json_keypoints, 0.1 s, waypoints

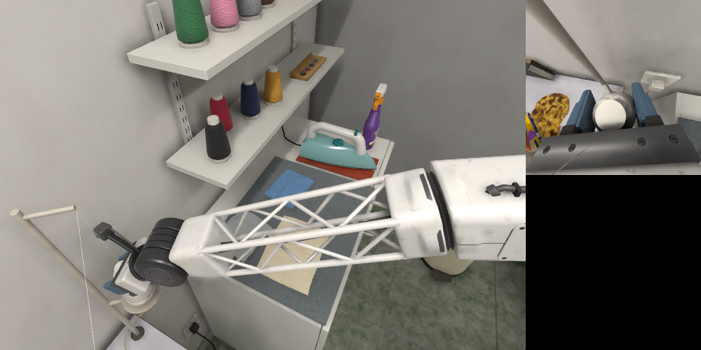R 724 -915 255, 47 -61 -64, -79 -61 0, 51. Camera 691 -476 825, -47 -54 -69, -73 69 -4
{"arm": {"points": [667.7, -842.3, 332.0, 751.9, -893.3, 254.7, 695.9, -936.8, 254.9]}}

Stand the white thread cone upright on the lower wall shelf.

{"arm": {"points": [668.2, -841.5, 376.0, 748.8, -895.3, 298.8, 699.8, -933.3, 299.0]}}
